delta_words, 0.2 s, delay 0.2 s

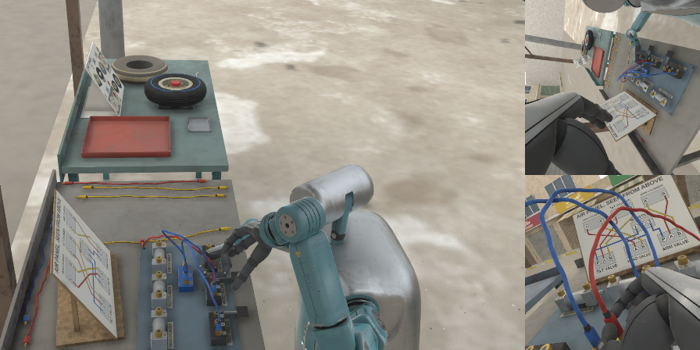R -74 1235 1514, -4 43 -90, -100 -3 3, 3, tips 17 34 106, 18 58 107, 7 46 62. L -8 761 972, -57 81 -13, 14 -6 -99, 96, tips 15 12 123, 21 -106 124, 4 -106 125. Base. Camera 2153, 3 49 87, 100 -7 0

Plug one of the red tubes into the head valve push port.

R left 1 down 1 near 1 tipnear 2 tipleft 1 close 3t501508496i502492495m500500500 L right 0 B500500500
